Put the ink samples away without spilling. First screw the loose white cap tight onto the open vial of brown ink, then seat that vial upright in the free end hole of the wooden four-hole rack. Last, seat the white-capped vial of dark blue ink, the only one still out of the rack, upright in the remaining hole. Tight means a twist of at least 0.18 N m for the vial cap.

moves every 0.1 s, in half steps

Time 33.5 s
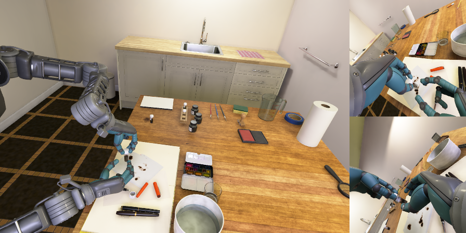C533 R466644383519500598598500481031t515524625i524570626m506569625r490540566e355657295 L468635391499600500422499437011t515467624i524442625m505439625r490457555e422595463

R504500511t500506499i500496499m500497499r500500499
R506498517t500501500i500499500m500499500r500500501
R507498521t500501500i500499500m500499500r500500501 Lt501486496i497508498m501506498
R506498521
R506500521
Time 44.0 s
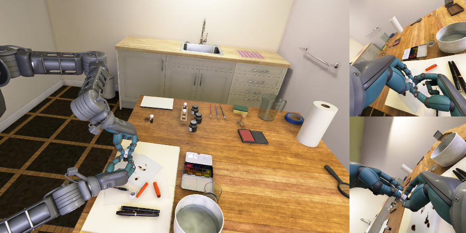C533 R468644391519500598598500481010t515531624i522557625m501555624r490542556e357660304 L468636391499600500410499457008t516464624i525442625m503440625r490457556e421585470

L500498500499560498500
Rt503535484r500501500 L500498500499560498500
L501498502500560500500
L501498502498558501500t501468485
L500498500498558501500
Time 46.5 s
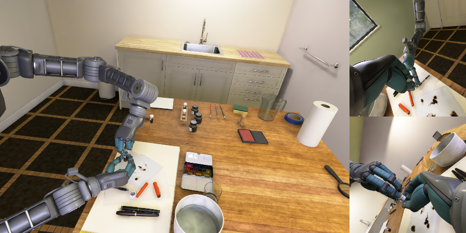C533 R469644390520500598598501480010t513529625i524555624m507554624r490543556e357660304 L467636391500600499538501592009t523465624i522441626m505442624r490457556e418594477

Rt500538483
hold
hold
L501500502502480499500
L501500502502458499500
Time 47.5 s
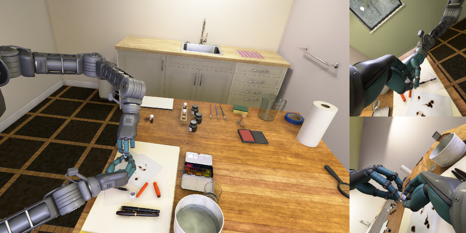C533 R469644390520500598598501480010t513531624i524557625m505557625r490543556e357660305 L467636391499600500498500600008t515466624i525446624m504439625r490457556e414592486

hold
hold
Rt503536483m498488495 Lt492471486i498510496m502516492
Lt492475489i498508497m502514494r500500499
L504500499500500500500t493478491i498506498m501512495
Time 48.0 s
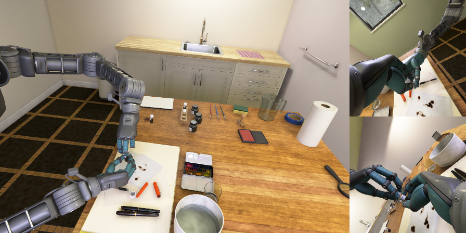C533 R469644390520500598598501480010t514531624i527556625m507557625r490543556e357660305 L467636391500600500497500600010t514466624i525444625m507439625r490457556e414592486

Lt493480492i498505498m499510496
Rt504536483i493482491 Lt494481493i498505498
Lt494482493m500509496
R500500500500500500500
Rt505536483i490481491m498487494 L504500501t495483494i498508497
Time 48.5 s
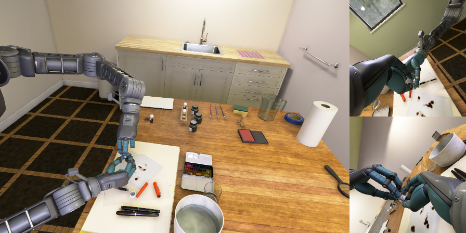C533 R469644390521500598598501479010t514531624i530554624m508557625r490543556e357660305 L467636391500600500497500600011t514467624i525441626m506439625r490457555e414592486

hold
Ri493482491
Ri499483493
Ri501484494
R500500500500500500500
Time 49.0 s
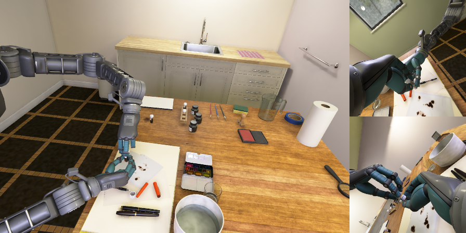C533 R469644390521500598598501479010t514531624i522556625m506556625r490543556e356660305 L467636391500600500497500600011t514467624i524442625m506439625r490457555e414592486

Ri497482492
hold
hold
Rt504532486i498485493m499489495
Rt501514496i500494498m500495498
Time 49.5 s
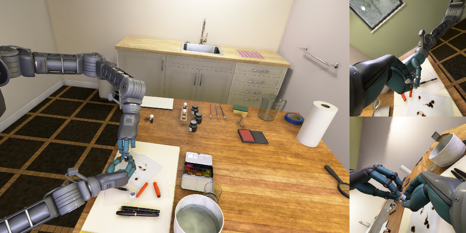C533 R469644390521500598598501479010t514531624i522556625m507556625r490543556e356660306 L467636391500600500497500600011t514467624i524442625m506439625r490457555e414592486

Rt500499500i501501500m500501500
Rt500498500i500503500m500503500 Lt496484494i499506498
Rt500497499i500505500m500506500 Li499505498
Rt500490499i500515500m500517500r500498504 Lt498485495i499504499
Rt500491499i501513500m500513500r500499505 Lt502486495m499512495
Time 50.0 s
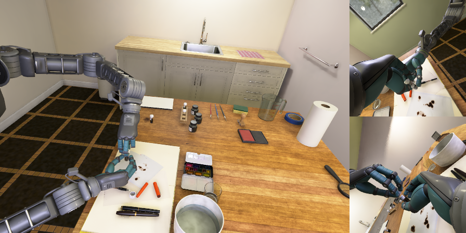C533 R469644390521500598598501479023t515525624i522563625m507563625r490543557e356660305 L467636391500600500497500600010t508466623i524445624m507437626r490457555e414592486

Rt500496500i501508500r500499505 Lt505490498i499500500m499511496
Rt500501500r500499505 Lt506491498
Rr500499505
Rr500499504 Lm500509496
hold
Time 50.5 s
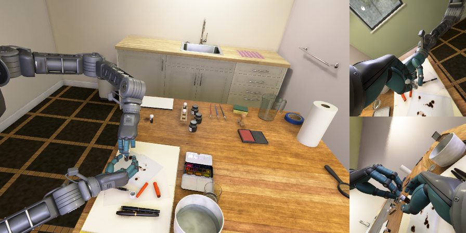C533 R469644390521500598598501479035t515521624i523571625m507572625r490541564e356660305 L467636391500600500497500600012t512467624i524443625m506438626r490457555e414592486

hold
Lt502488497i500503499 B500502500
B501508500
B502518500
Lt502487496i499503499 B502530500
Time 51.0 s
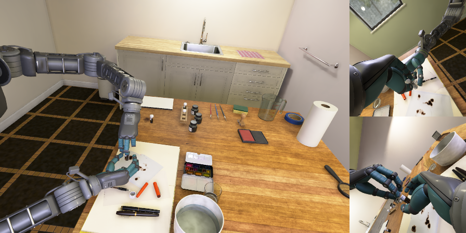C533 R469644392521500598598501479035t515521624i523571625m507572625r490540566e357660308 L468636393500600499497501600012t514467625i524443625m506438625r490457555e415592489

Lm499509496 B502541500
B503550500
Lt502486496 B504558500
Li499504499 B504563500
Lm500509496 B504567500
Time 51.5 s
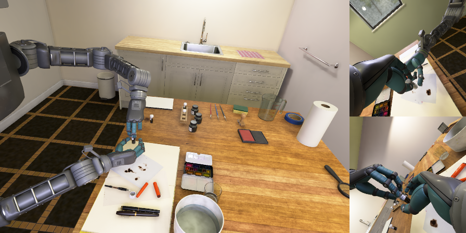C533 R472644420521500598598501479035t515521624i523571625m507572625r490540566e359660335 L470636421500600500497500600011t515467624i524442625m505438625r490457555e417592516

Li499505498 B505569500
Lt500486495m500510496 B505570500
B504568500
Lt501485495 B504564500
B504558500
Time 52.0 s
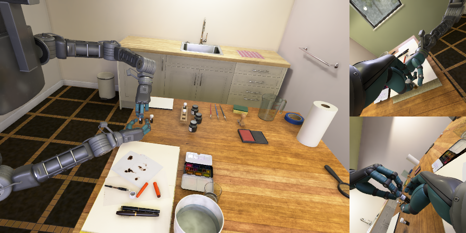C533 R474644453521500598598501479035t515521624i523571625m507572625r490540566e362660371 L472636454500600500497500600011t515467624i524443625m506438625r490457555e420592551

Lt501484495 B503550500
B503541500
B502532500
B501521500
B501510500
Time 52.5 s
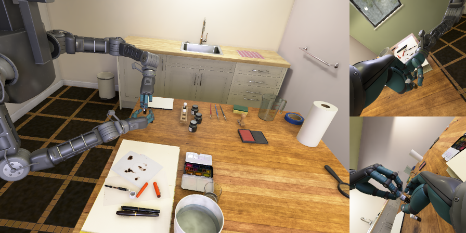C533 R476644476521500598598501479035t515521624i523571625m507572625r490540566e363660391 L474636477500600500497500600011t515466624i525443625m506438625r490457555e421592572

hold
L501500496
hold
hold
hold
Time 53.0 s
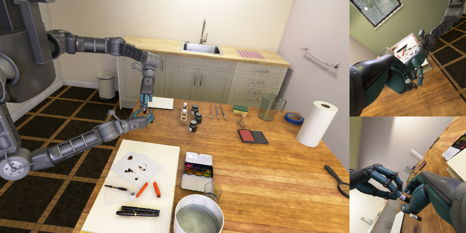C533 R476644476521500598598501479035t515521624i523571625m507572625r490540566e364660391 L474636477500600500497500600011t515466624i525442625m506438625r490457555e421592572

hold
hold
R499500498 L500500506500496500500
R500500494498500501500 L503500514500490500500
R499498490496498501500 L506500523500484500500
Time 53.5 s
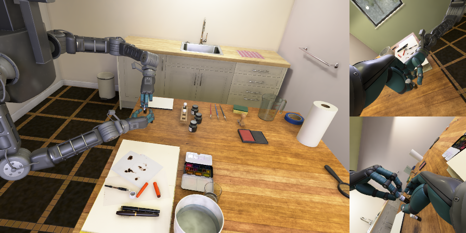C533 R476644476521500598598501479035t515521624i523571625m507572625r490540566e363660391 L475636478500600500495500600011t515466624i525442625m506438625r490457555e421592573

R497498486496496499500 L510500533500478500500
R498498482496496499500 L518502538500470500500
R497498480494496500500 L527506539500464500500
R495496480494496500500 L536508534500462500500
R496496478494496500500 L542508529501464497500
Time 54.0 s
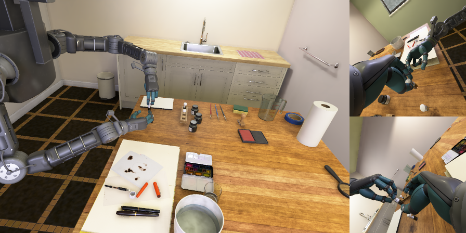C533 R475644471517505598598500483035t515521624i523571625m507572625r490540566e365658384 L480637488500600500467500594011t515466624i525442625m506438625r490457555e417591580

R496498478494498500500 L547508526501462497500
R496498478494496502500 L547510526501462497500e501486502
R495498480494496502500 L547512526501462497500
R497496480494496500500 L551510524501462497500
R497496480494496500500 L549510523499462498500
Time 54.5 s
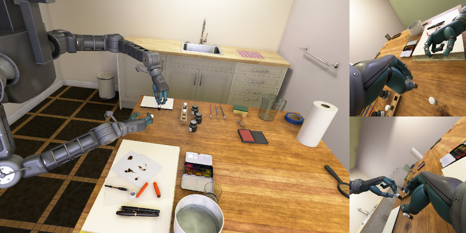C533 R474643466514511598599500485035t515521624i523571625m507572625r490540566e365656378 L493640494502600501437500578011t515466624i525442625m506438625r490457555e417589580

R496496478494496500500 L549510525501462497500
R496496478494496500500 L549510525501462497500
R497498480494496500500 L549510525501462497500
R497498480494496500500 L549510523501462497500
R497498480492496501500 L549510523501462497500
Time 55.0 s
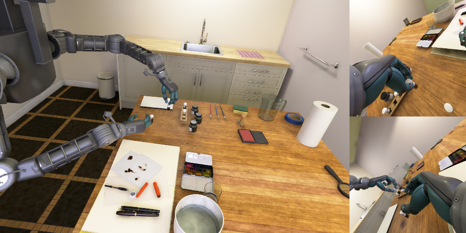C533 R473643460511516598599500489035t515521624i523571625m507572625r490540566e366652370 L506642501503600503415501552011t515466624i525442625m506438625r490457555e419589577

R496496478494496500500 L549510523501462497500
R496496478494496500500 L549512525501462497500
R496498478494496500500 L549514523501464497500e518498468
R497496480494496500500e498488484 L548516521499466498500e518498466
R497496480494498500500 L546518515500474500500m500511495
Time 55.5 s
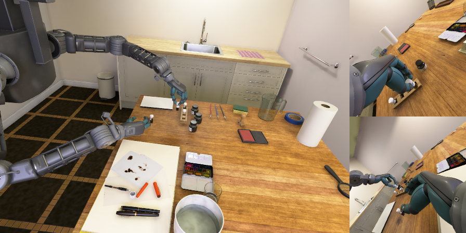C533 R472642455508522597600500492035t515521624i523571625m507572625r490540566e366648364 L517645506504600504403502524011t515466624i525442625m506438625r490457555e423589569

R497498480494496502500 L542526510502480499500
R495498480494496502500 L536528504
R498498482494498500500 L530526500499496498500
R499498490496498499500 L520520501
R500500494 L513514500
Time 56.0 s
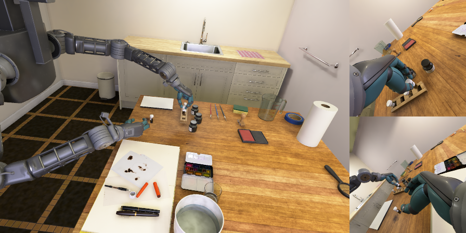C533 R471642450505527596600500494035t515521624i523571625m507572625r490540566e366645360 L527651508503600504401503512011t515466624i525443625m506438625r490457555e426592561

L506508500502500499500
hold
hold
hold
hold
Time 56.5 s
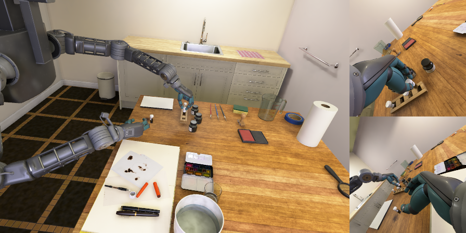C533 R471642449505527596600500495035t515521624i523571625m507572625r490540566e366645360 L528653508504600505401503512011t515466624i525443625m506438625r490457555e427593560

L500502500
L501504502
L501508502
L503510501
L501512502
